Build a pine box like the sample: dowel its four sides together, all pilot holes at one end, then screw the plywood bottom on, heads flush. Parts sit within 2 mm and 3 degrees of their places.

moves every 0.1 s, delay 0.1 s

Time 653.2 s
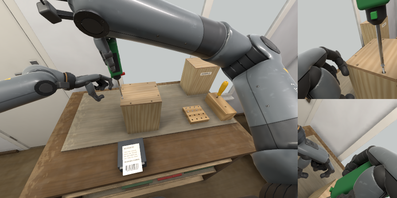C543 R470542339505600505458498591035t517522623i526573625m506574624r485573621e562530318 L454582348546589504460525412020t517479608i526428609m506456575r487460567e376542247 E492543

hold
R500499500
R500498499
hold
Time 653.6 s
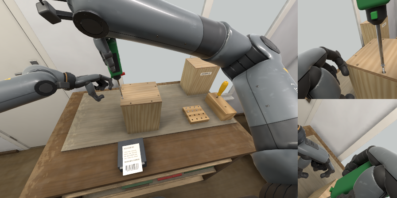C543 R470542339506600505458498591035t517522623i526573625m506574624r485573621e562530318 L454582348546589504460525412020t517479608i526428609m506456575r487460567e376542247 E492543

hold
R501499499
R501501500
R500501500
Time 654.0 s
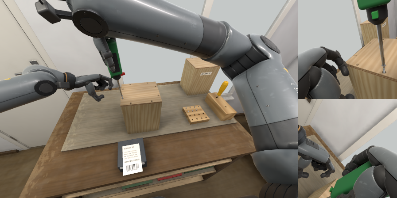C543 R470542339506600504458498591035t517522623i526573625m506574624r485573621e562530318 L454582348546589504460525412020t517479608i526428609m506456575r487460567e376542247 E492543

hold
hold
hold
hold
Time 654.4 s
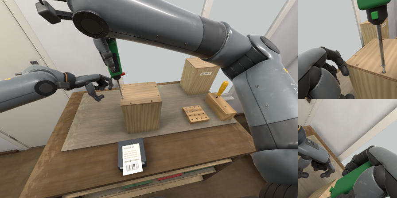C543 R470542339505600505458498591035t517522623i526573625m506574624r485573621e562530318 L454582348546589504460525412020t517479608i526428609m506456575r487460567e376542247 E492543

hold
hold
hold
hold
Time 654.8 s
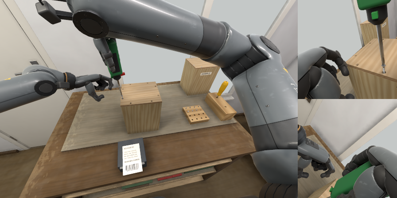C543 R470542339506600505458498591035t517522623i526573625m506574624r485573621e562530318 L454582348546589504460525412020t517479608i526428609m506456575r487460567e376542247 E492543

Rt507546479r500494499
hold
hold
hold
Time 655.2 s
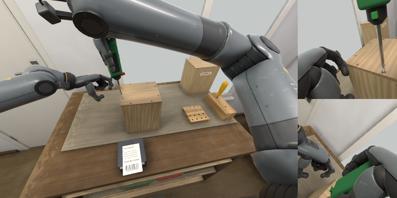C543 R470542339505600505458498591035t517522623i526573625m506574624r485574621e562530318 L454582348546589504460525412020t517479608i526428609m506456575r487460567e376542247 E492543

hold
R500502500
R500504500
R500506500
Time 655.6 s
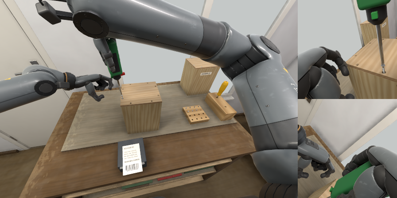C543 R470542339505600505458498591035t517522623i526573625m506574624r485574621e562530318 L454582348546589504460525412020t517479608i526428609m506456575r487460567e376542247 E492543

R500508500
R500510501
R500511502
R500512502
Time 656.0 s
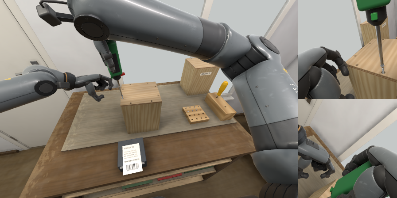C543 R469542339505600506458497591035t516522623i526573625m506574624r485574621e562530319 L454582348546589504460525412020t517479608i526428609m506456575r487460567e376542248 E492543

R501513502
R501514502
R500515503
R500515503
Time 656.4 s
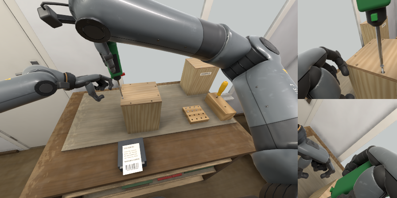C543 R470542339505600507458496591035t516522623i526573625m506574624r485574621e563531319 L454582348546589504460525412020t517479608i526428609m506456575r487460567e376542248 E492543

hold
hold
hold
hold
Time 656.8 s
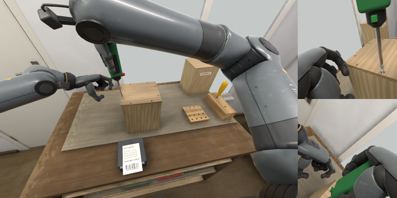C543 R469543339505600507458496591035t516522623i526573625m506574624r485574621e562531319 L454582348546589504460525412020t517479608i526428609m506456575r487460567e376542248 E492543

hold
hold
hold
hold
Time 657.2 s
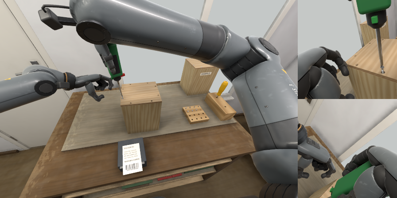C543 R469543339505600506458496591035t516522623i526573625m506575624r485574621e562531319 L454582348546589504460525412020t517479608i526428609m506456575r487460567e376542248 E492543

hold
hold
hold
hold
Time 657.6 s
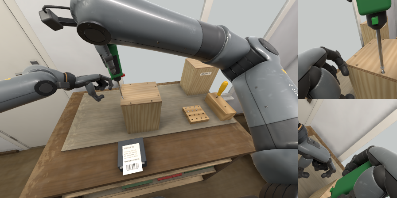C543 R469543339505600506458497590035t516522623i526573625m506575624r485574621e563531319 L454582348546589504460525412020t517479608i526428609m506456575r487460567e376542248 E492543

hold
hold
R501510502
hold
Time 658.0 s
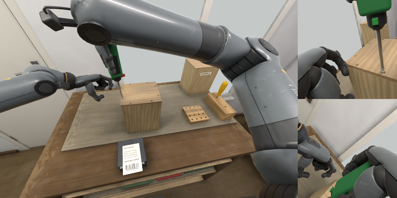C543 R469544339505600506458497590035t515522623i526573625m506575624r485574621e563531319 L454582348546589504460525412020t517479608i526428609m506456575r487460567e376542248 E492543

hold
hold
hold
hold
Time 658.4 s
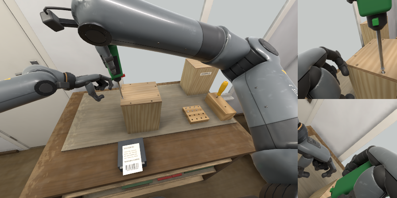C543 R470544339505600506458497590035t515522623i526573625m506575624r485574621e563531319 L454582348546589504460525412020t517479608i526428609m506456575r487460567e376542248 E492543

hold
hold
hold
hold
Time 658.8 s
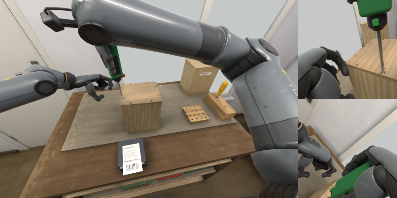C543 R470544339505600506457497590035t515522623i526573625m506575624r485574621e563531319 L454582348546589504460525412020t517479608i526428609m506456575r487460567e376542248 E492543

hold
hold
hold
hold
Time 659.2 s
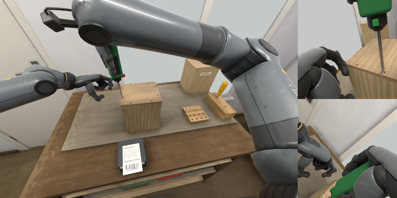C543 R470544339505600506457497590035t515522623i526573625m506575624r485574621e563531319 L454582348546589504460525412020t517479608i526428609m506456575r487460567e376542248 E492543

hold
hold
hold
hold
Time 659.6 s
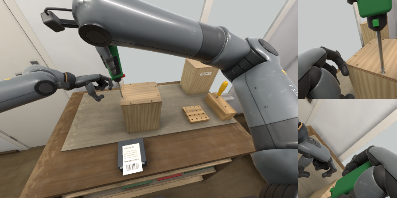C543 R470544339505600506457497590035t515522623i526573625m506575624r485574621e563531319 L454582348546589504460525412020t517479608i526428609m506456575r487460567e376542248 E492543

hold
hold
hold
hold
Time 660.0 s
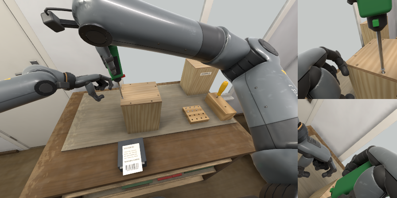C543 R470544339505600506457497590035t515522623i526573625m506575624r485574621e563531319 L454582348546589504460525412020t517479608i526428609m506456575r487460567e376542248 E492543

hold
hold
hold
hold
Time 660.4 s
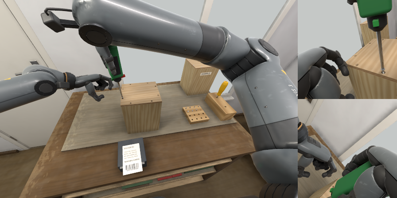C543 R470544339505600506457497590035t515522623i526573625m506575624r485574621e563531319 L454582348546589504460525412020t517479608i526428609m506456575r487460567e376542248 E492543

hold
hold
hold
hold
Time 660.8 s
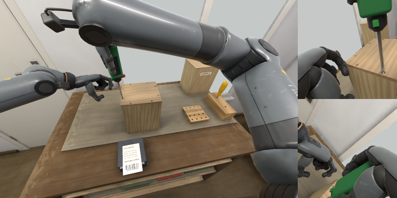C543 R470544339505600506457497590035t515522623i526573625m506575624r485574621e563531319 L454582348546589504460525412020t517479608i526428609m506456575r487460567e376542248 E492543

hold
hold
hold
hold
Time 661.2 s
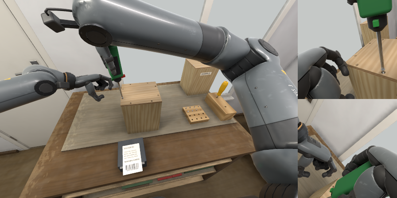C543 R470544339505600506457497590035t515522623i526573625m506575624r485574621e563531319 L454582348546589504460525412020t517479608i526428609m506456575r487460567e376542248 E492543

hold
hold
hold
hold
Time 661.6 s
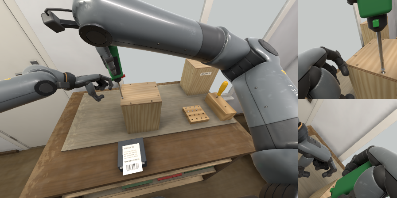C543 R470544339505600506457497590035t515522623i526573625m506575624r485574621e563531319 L454582348546589504460525412020t517479608i526428609m506456575r487460567e376542248 E492543

hold
hold
R500501501
R500494500
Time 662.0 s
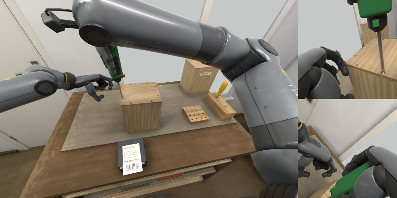C543 R470544339505600506457497590035t515522623i526573625m506575624r485574621e563532319 L454582348546589504460525412020t517479608i526428609m506456575r487460567e376542248 E492543

R500484499
R501477499
R506477499
R513482502500501500500
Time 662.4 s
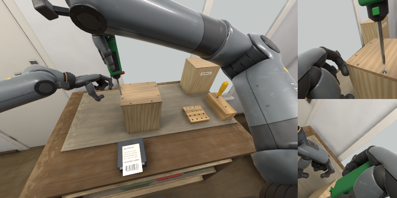C543 R470539339506600504458498591036t516522623i526573625m506575624r485574621e562529317 L454582348546589504460525412020t517479608i526428609m506456575r487460567e376542247 E492543

R528489507e523498496
R542495512e537504494
R550498513e543509492
R552499513e543511489
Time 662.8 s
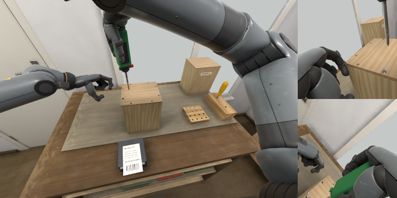C543 R481534341505600504459498591036t516522623i526573625m506574624r485574621e571528316 L454582348546589504460525412020t517479608i526428609m506456575r487460567e376542247 E492543

R552499512e544510485
R551499513
R550499513
R551499513
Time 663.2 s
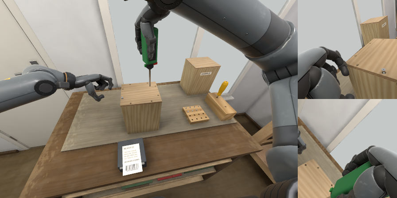C543 R503534347505600504459498591036t516522623i526573625m506574624r485574621e589533310 L454582348546589504460525412020t517479608i526428609m506456575r487460567e376542247 E492543

R552498513
R552498513
R551499513
R550499513e526500471
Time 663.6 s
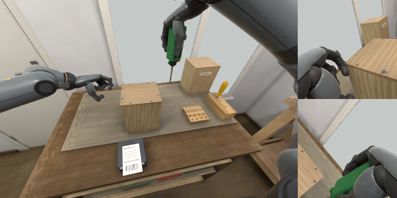C543 R525534353505600504459498591036t516522623i526573625m506574624r485574621e604537300 L454582348546589504460525412020t517479608i526428609m506456575r487460567e376542247 E492543

R551498513
R551499513
R549503512
R545508511
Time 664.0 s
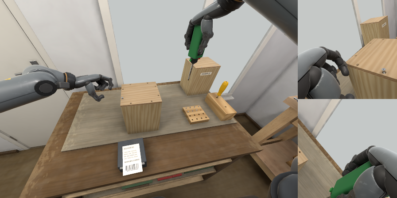C543 R548535359505600504459498591036t516522623i526573625m506574624r485574621e614537287 L454582348546589504460525412020t517479608i526428609m506456575r487460567e376542247 E492543

R537516509
R528526507t506546479
R520538505
R515545504
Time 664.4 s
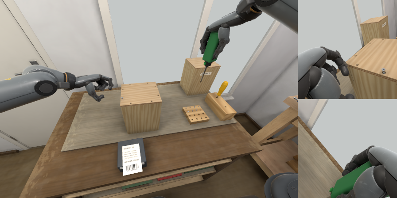C543 R564542363506600504459498591035t516522623i526573625m506574624r485574621e620536276 L454582348546589504460525412020t517479608i526428609m506456575r487460567e376542247 E492543

R513549502
R513550502
R512550503
R512551503500500500500
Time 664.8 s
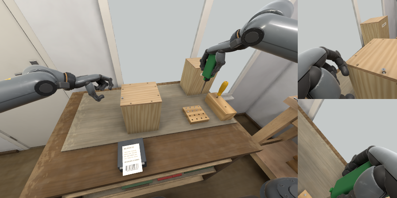C543 R570563365506600504459499591035t516522623i526573625m506574624r485574621e622532264 L454582348546589504460525412020t517479608i526428609m506456575r487460567e376542247 E492543

R512549503
R511545502
R506536501
R502526500
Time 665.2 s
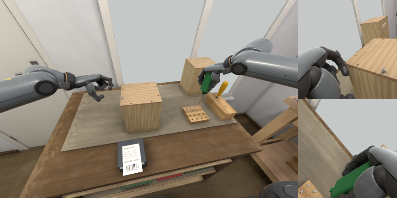C543 R576584367506600504458499591035t516522623i526573625m506574624r485574621e623531262 L454582348546589504459525412020t517479608i526428609m506456575r487460567e376542247 E492543

R500513499
hold
hold
hold
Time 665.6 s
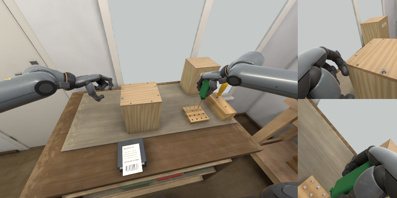C543 R576592367506600504459499591035t516522623i526573625m506574624r485574621e623533262 L454582348546589504460525412020t517479608i526428609m506456575r487460567e376542247 E492543

R500498500
R500501501
R499505501
R498507500
R499507500
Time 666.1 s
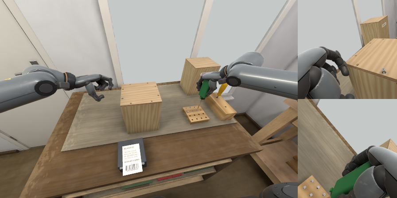C543 R576593367506600504459499591035t516522623i526573625m506574624r485574621e623534263 L454582348546589504460525412020t517479608i526428609m506456575r487460567e376542247 E492543

R500506500
R500506499
R500505499
R500505499
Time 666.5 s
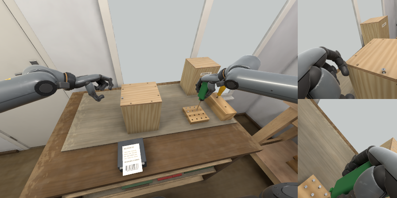C543 R576596367506600504459498591035t516522623i526573625m506574624r485574621e624535264 L454582348546589504460525412020t517479608i526428609m506456575r487460567e376542247 E492543

R500505500
hold
R501500500
R501493500
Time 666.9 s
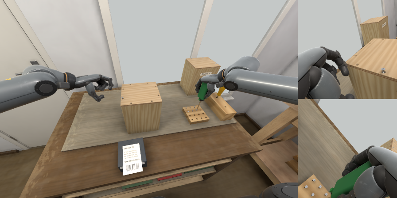C543 R576596367507600505458498591035t516522623i526573625m506574624r485574621e624536264 L454582348546589504460525412020t517479608i526428609m506456575r487460567e376542248 E492543

R500483500
R499472500
R499464499
R499455499
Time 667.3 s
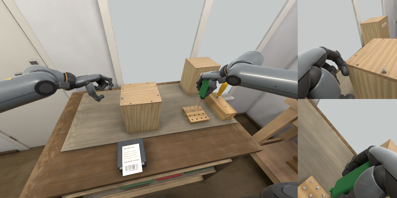C543 R576590367506600504459499591035t516522623i526573625m506575624r485574621e623533262 L454582348546589504459525412020t517479608i526428609m506456575r487460567e376542247 E492543

R498450500
R495448500
R491448499
R490447499e499508516
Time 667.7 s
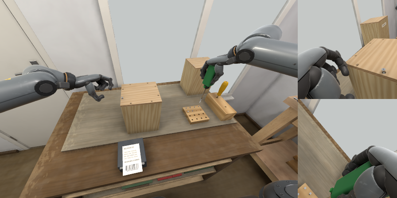C543 R575571367506600504459498591035t516522623i526573625m506575624r485574621e622531263 L454582348546589504460525412020t517479608i526428609m506456575r487460567e376542247 E492543

R490448499
R490448499
R488452499
R484457499
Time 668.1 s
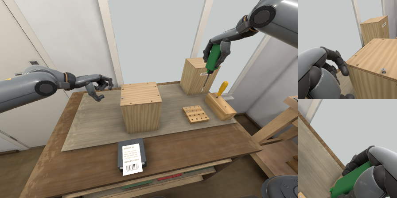C543 R571548367506600504459499591035t516522623i526573625m506575624r485574621e621535272 L454582348546589504460525412020t517479608i526428609m506456575r487460567e376542247 E492543

R476466498
R469476497
R462486497
R454493497
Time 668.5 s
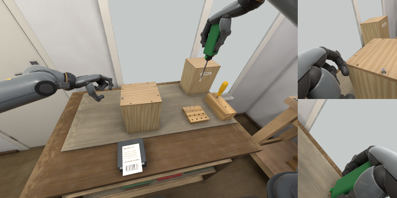C543 R561534366506600504459499591035t516522623i526573625m506574624r485574621e616538285 L454582348546589504460525412020t517479608i526428609m506456575r487460567e376542247 E492543

R450498496t505546479r501493499
R448499496e478498526
R448499496e476497525
R448499496e473496525
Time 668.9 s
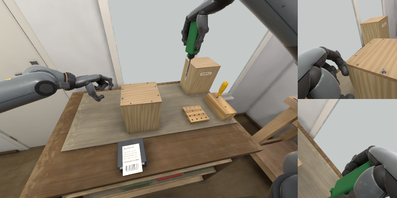C543 R540532364506600504459499591035t515522623i526573625m506575624r485574621e607538297 L454582348546589504460525412020t517479608i526428609m506456575r487460567e376542247 E492543

R449500496
R450499496
R455500496
R465502497
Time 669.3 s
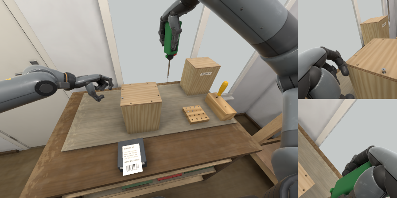C543 R518533363506600504459499591035t515522623i526573625m506575624r485574621e594536307 L454582348546589504459525412020t517479608i526428609m506456575r487460567e376542247 E492543

R477505498
R490509498
R498509499
hold
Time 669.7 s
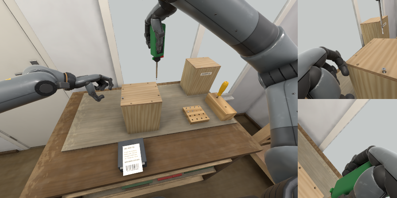C543 R507535362506600504459499591035t515522623i526573625m506575624r485574621e588536312 L454582348546589504460525412020t517479608i526428609m506456575r487460567e376542247 E492543

hold
hold
Rt507546479
hold
